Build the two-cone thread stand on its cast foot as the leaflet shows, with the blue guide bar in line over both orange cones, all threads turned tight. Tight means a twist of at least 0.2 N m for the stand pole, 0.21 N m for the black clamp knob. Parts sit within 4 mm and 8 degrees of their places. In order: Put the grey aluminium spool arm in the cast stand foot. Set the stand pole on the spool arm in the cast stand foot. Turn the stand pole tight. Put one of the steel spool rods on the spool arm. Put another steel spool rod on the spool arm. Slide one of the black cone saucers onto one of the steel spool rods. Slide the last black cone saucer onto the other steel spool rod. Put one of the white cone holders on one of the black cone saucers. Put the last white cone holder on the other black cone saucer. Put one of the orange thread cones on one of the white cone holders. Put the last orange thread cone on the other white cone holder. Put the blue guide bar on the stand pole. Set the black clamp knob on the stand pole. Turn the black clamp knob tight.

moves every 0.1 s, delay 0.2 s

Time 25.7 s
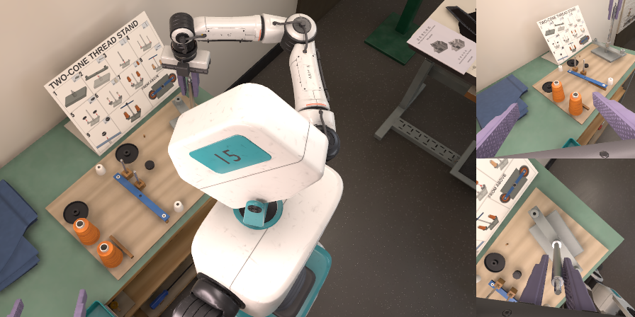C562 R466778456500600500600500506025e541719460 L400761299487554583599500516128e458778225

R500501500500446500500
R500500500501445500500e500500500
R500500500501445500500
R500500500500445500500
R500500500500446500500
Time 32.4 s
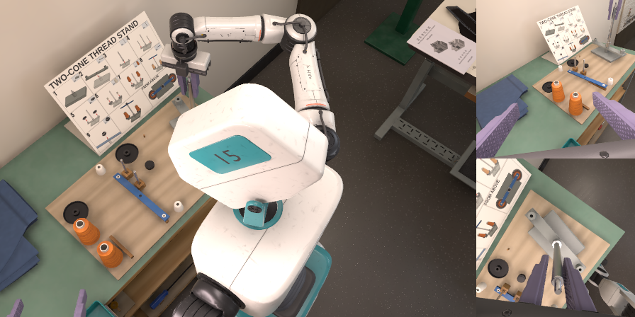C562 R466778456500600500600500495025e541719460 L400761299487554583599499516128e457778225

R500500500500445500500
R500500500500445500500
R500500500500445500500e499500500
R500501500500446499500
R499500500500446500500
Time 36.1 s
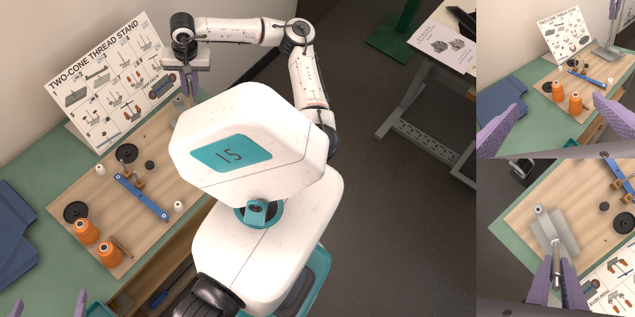C562 R467778456500600500401500511015e540723461 L400761299487554583599500516128e458778225

R497500499500555501500
R496500499500554501500
R496500500500554501500
R496500500500555501500e500495499
R496500501500555501500
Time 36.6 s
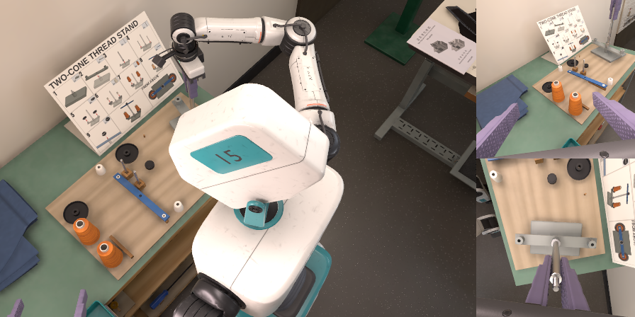C562 R467778456501600500459500591015e541722460 L400761299487554583599500516128e457778225

R495500501500555501500
R495500502500555501500
R496500502501555501500
R496500502501555501500
R496500503501555501500e500495499
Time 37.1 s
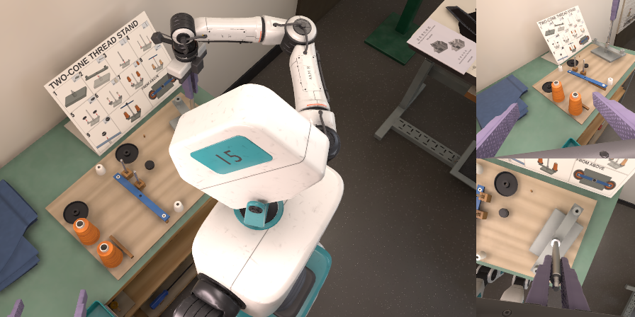C562 R467779455500600500567500574015e541721460 L400761299487554583599500516128e457778225

R496500503501555501500e500494499
R497500504501555501500e499495499
R497500504501555501500
R497500504501555500500
R498500504501553500500
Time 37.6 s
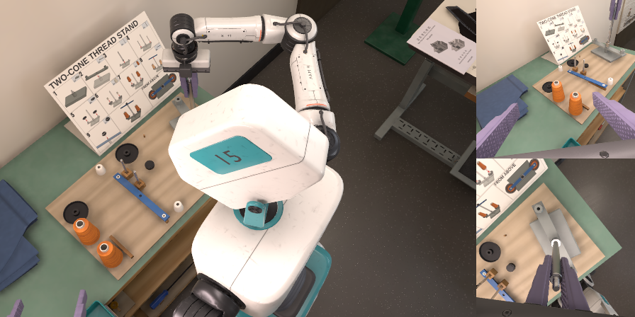C562 R467779455500600500598500479015e541719460 L400761299487554583599500516128e457778225

R499500504501543500500
R499500504501530500510
R500500503501517500500
R500500503501507500500
hold
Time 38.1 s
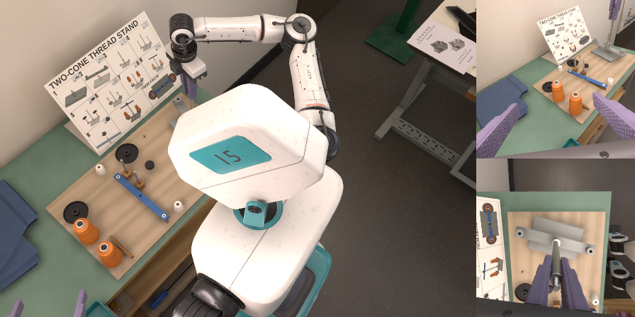C562 R466779455500600500562500422017e541718460 L400761299487554583599500516128e457778225

R500500501500500500500
R500500500500500500500
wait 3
R500500500500477500500
R500500500500454500500e500499500
R500500500500446500500
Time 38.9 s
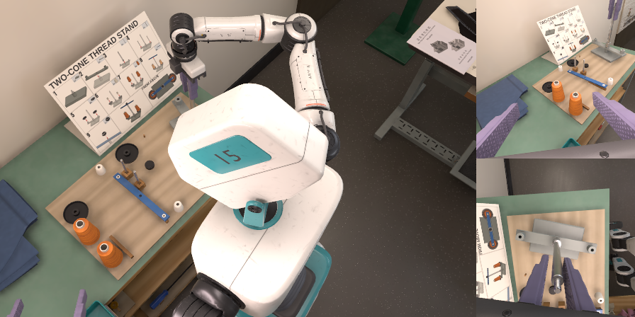C562 R466779456500600500571500430025e541719460 L400761299487554583599500516128e457778225

R500499500500445500500
R500500500500445500500
R500501500501446500500
R500500500501446500500
R500500500500445500500e500500500
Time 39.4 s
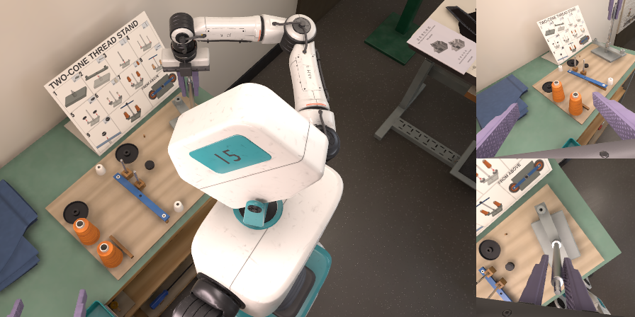C562 R466779456500600500599500516025e541719460 L400761299487554583599500516128e458778225

R500500500500445500500
R500500500500445500500
R500500500500445500500
R500500500500446500500
R500500500500446500500e499500500
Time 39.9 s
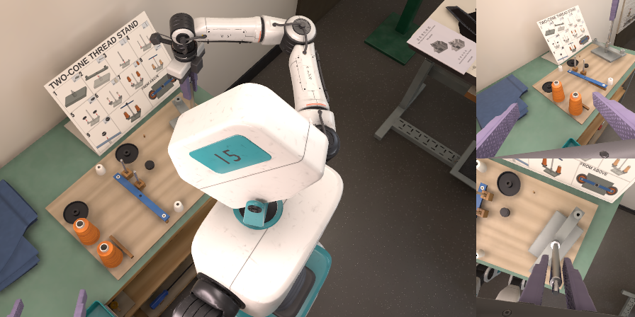C562 R466779456500600500526500597025e541721460 L400761299487554583599499516128e458778225

R500500500500445499500
R500500500500445500500
R500500500500446500500
R500500500501446500500
R500500500501445500500e500500500
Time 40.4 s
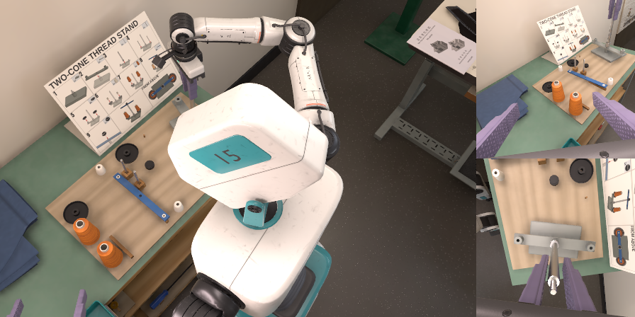C562 R466779456500600500430500571025e541723461 L400761299487554583599500516128e458778225

R500500500500445500500
R500500500500445500500
R500501500500446499500
R500500500500446499500
R500500500500445500500e500500500
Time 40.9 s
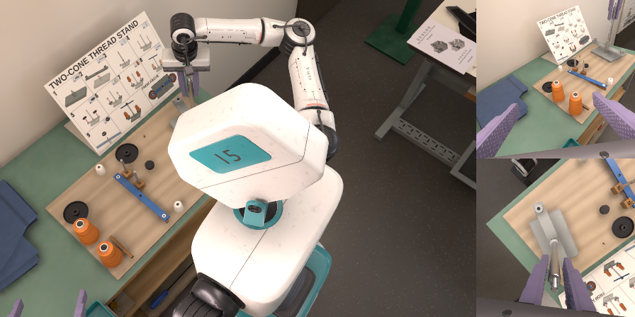C562 R466779456500600500403500475025e540724461 L400761299487554583599500516128e458778225

R500500500500447500500
R500500500501457500500
R500500500501470500481
R500500500500483500500
R500500500500493500500
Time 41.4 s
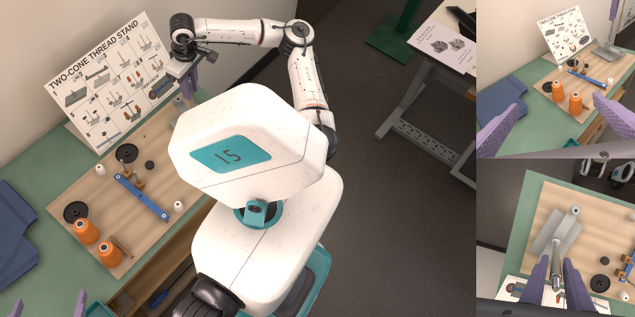C562 R466779456500600500456500410025e540724461 L400761299487554583599499516128e458778225

hold
hold
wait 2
R500500500500523500500
R500500500500546500500e499495499
R500500500500554500500
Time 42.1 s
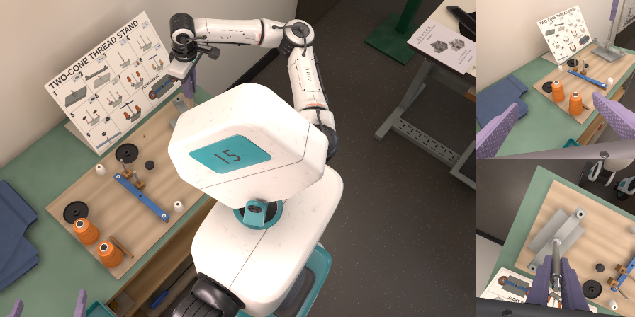C562 R466779456499600500462500408015e540725461 L400761299487554583599500516128e458778225

R500500500500555500500
R499500499500555500500
R499500499500554501500
R498500499500554501500e501497500
R498500499500555501500
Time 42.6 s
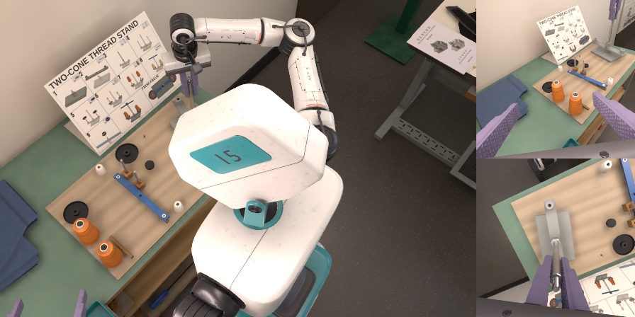C562 R467779456500600501400500490015e541723461 L400761300487554583599500516128e457778225

R498500499500555501500
R497500499500554501500
R496500499500554501500e499495499
R496500500500555501500
R496500500500555502500
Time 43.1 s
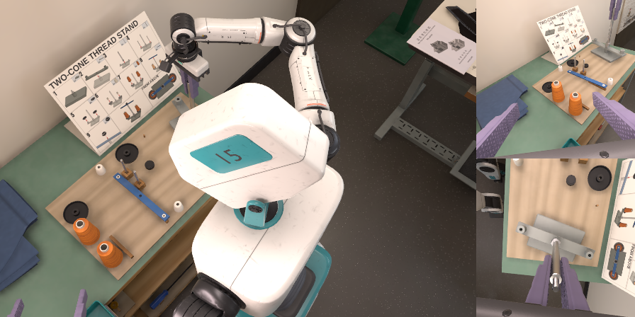C562 R467779456501600500433500574015e541723461 L400761299487554583599500516128e458778225

R496500501500555502500
R495500501500555501500
R495500502501555501500
R495500502501554501500e500495499
R496500503501555501500e501494499
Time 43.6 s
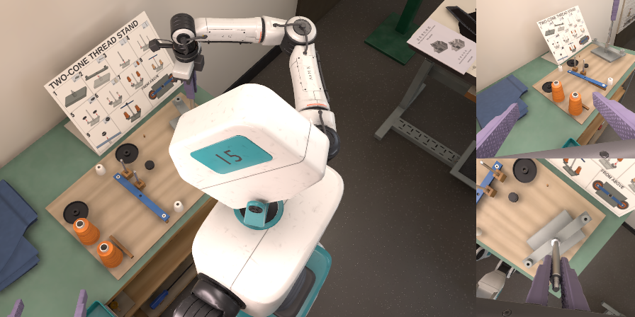C562 R467779455501600500541500591015e541721460 L400761299487554583599500516128e458778225

R496500503501555501500e499495499
R496500503501555501500
R497500504501555501500
R497500504501555500500
R497500504501555500500
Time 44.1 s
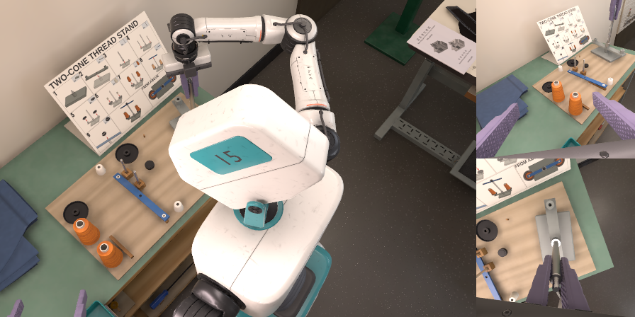C562 R467779455500600499599500511015e541719460 L400761299487554583599500516128e457778225

R498500504501553500500
R499500504501543500500
R499500503501531500510e500495499
R499500503501518500500
R500500503501507500500
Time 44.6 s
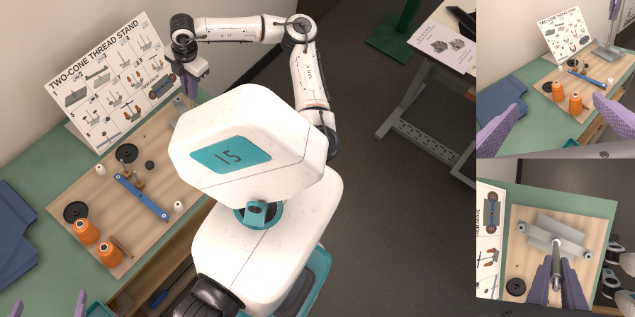C562 R466779455500600499569500428015e541718460 L400761299487554583599500516128e457778225

hold
hold
hold
hold
R499500500500500500500
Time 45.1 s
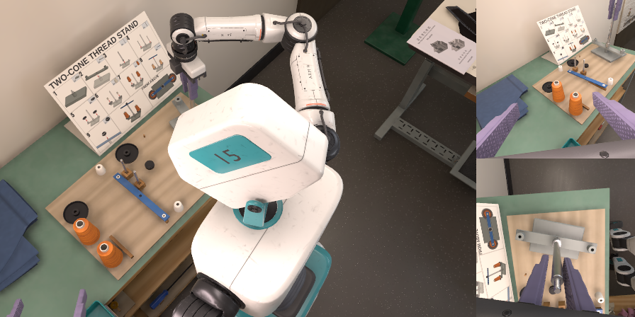C562 R466779456500600500561500420025e541718460 L400761299487554583599500516128e457778225

hold
R500500500
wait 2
R500500500500477500500
R500500500500454500500
R500500500500446500500
